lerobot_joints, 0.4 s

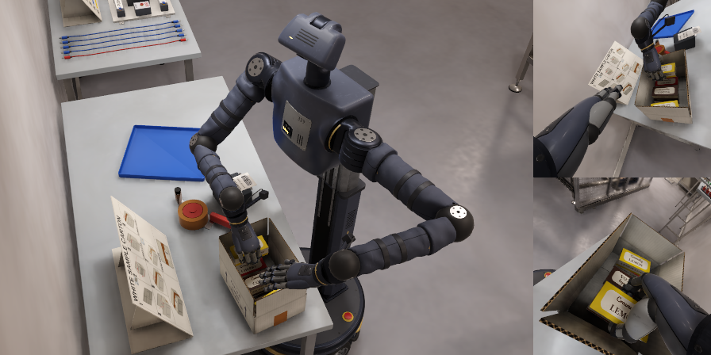R joints 41 12 -73 102 51 -79 -2, 342 78 141, -15 -24 -96, 13 96 -26, 51, tips 15 13 124, 21 79 125, 4 79 125, -13 78 121, -27 75 110. L joints 98 96 -100 111 117 -63 -51, 401 391 341, 0 0 -100, -50 87 0, 30, tips 55 -104 74, 27 -144 97, 4 -153 102, -17 -144 98, -40 -122 85. Torso joints 828. Base. Camera 1007 1023 1648, -43 -56 -71, -81 59 2
{"right_j1.pos": 41.4, "right_j2.pos": 12.0, "right_j3.pos": -72.7, "right_j4.pos": 101.6, "right_j5.pos": 50.9, "right_j6.pos": -79.4, "right_j7.pos": -1.9, "right_grip.pos": 53, "right_thumb_x.pos": 15.5, "right_thumb_y.pos": 12.9, "right_thumb_z.pos": 124.1, "right_index_x.pos": 20.5, "right_index_y.pos": 78.9, "right_index_z.pos": 125.2, "right_middle_x.pos": 4.1, "right_middle_y.pos": 78.9, "right_middle_z.pos": 125.4, "right_ring_x.pos": -12.5, "right_ring_y.pos": 77.7, "right_ring_z.pos": 121.3, "right_little_x.pos": -27.2, "right_little_y.pos": 74.7, "right_little_z.pos": 109.5, "left_j1.pos": 98.0, "left_j2.pos": 95.5, "left_j3.pos": -99.8, "left_j4.pos": 111.4, "left_j5.pos": 116.8, "left_j6.pos": -63.1, "left_j7.pos": -51.1, "left_grip.pos": 31, "left_thumb_x.pos": 55.4, "left_thumb_y.pos": -103.7, "left_thumb_z.pos": 74.4, "left_index_x.pos": 26.5, "left_index_y.pos": -143.7, "left_index_z.pos": 96.7, "left_middle_x.pos": 4.4, "left_middle_y.pos": -153.3, "left_middle_z.pos": 102.2, "left_ring_x.pos": -17.5, "left_ring_y.pos": -144.3, "left_ring_z.pos": 97.5, "left_little_x.pos": -39.8, "left_little_y.pos": -122.1, "left_little_z.pos": 85.1, "t1.pos": 828.4, "forward.pos": 0.0, "left.pos": 0.0, "turn_left.pos": 0.0}

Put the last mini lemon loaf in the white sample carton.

{"right_j1.pos": 37.7, "right_j2.pos": 11.9, "right_j3.pos": -75.0, "right_j4.pos": 95.0, "right_j5.pos": 47.8, "right_j6.pos": -72.4, "right_j7.pos": -6.1, "right_grip.pos": 37, "right_thumb_x.pos": 14.8, "right_thumb_y.pos": 27.9, "right_thumb_z.pos": 122.1, "right_index_x.pos": 21.2, "right_index_y.pos": 70.3, "right_index_z.pos": 124.2, "right_middle_x.pos": 4.3, "right_middle_y.pos": 73.0, "right_middle_z.pos": 124.3, "right_ring_x.pos": -12.2, "right_ring_y.pos": 75.1, "right_ring_z.pos": 120.9, "right_little_x.pos": -27.1, "right_little_y.pos": 74.1, "right_little_z.pos": 109.5, "left_j1.pos": 98.0, "left_j2.pos": 95.5, "left_j3.pos": -99.8, "left_j4.pos": 111.4, "left_j5.pos": 116.8, "left_j6.pos": -63.1, "left_j7.pos": -51.1, "left_grip.pos": 31, "left_thumb_x.pos": 56.0, "left_thumb_y.pos": -104.5, "left_thumb_z.pos": 74.5, "left_index_x.pos": 26.6, "left_index_y.pos": -143.6, "left_index_z.pos": 96.7, "left_middle_x.pos": 4.5, "left_middle_y.pos": -153.1, "left_middle_z.pos": 102.4, "left_ring_x.pos": -17.5, "left_ring_y.pos": -144.3, "left_ring_z.pos": 97.5, "left_little_x.pos": -39.7, "left_little_y.pos": -122.6, "left_little_z.pos": 84.7, "t1.pos": 828.4, "forward.pos": 0.0, "left.pos": 0.0, "turn_left.pos": 0.0}
